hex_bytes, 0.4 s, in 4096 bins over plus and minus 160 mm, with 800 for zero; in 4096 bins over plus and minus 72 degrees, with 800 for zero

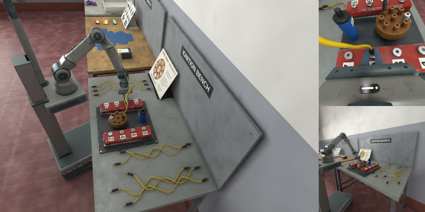R -166 1108 1128, 22 64 -74, -96 0 -28, 14. Base. Camera 1210, 6 71 71, 100 -9 0

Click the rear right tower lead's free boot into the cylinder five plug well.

8707FC7A07F58017FBFEE800800800
